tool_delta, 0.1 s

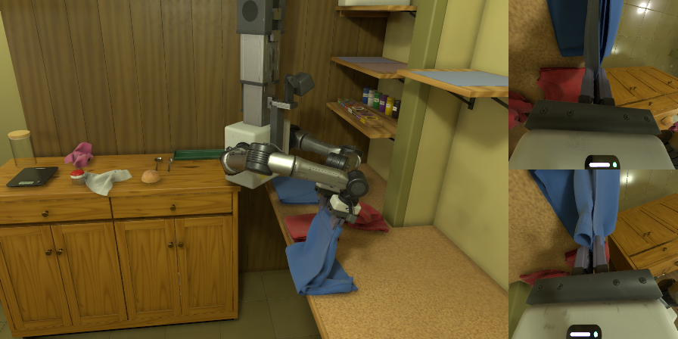R 295 687 1137, -31 95 7, -94 -30 -15, 5. L 276 687 1265, -26 93 -26, -96 -28 -4, 5. Base. Camera 891, 1 39 92, 100 -2 0

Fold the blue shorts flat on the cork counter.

R500471509492501501497 L495470508492501498495 B500500500
